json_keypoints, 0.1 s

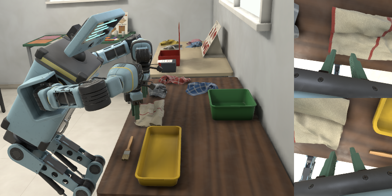R 439 -142 69, -1 0 -100, 42 -91 -1, 34. L 452 116 78, 0 0 -100, -6 -100 0, 34. Base. Camera 674 -1431 645, -13 93 -35, 99 11 -6
{"right": {"points": [439.5, -142.3, 189.4, 427.2, -117.4, 69.6, 450.2, -166.6, 69.3]}, "left": {"points": [451.3, 115.4, 197.6, 450.0, 88.8, 77.5, 453.1, 143.1, 77.8]}, "base": [0.0, 0.0, 0.000]}

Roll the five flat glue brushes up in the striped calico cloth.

{"right": {"points": [441.2, -118.6, 189.4, 433.2, -91.0, 69.8, 448.2, -143.3, 69.1]}, "left": {"points": [449.8, 111.5, 193.6, 449.0, 84.9, 73.5, 451.2, 139.2, 73.8]}, "base": [-0.1, 0.0, 0.000]}
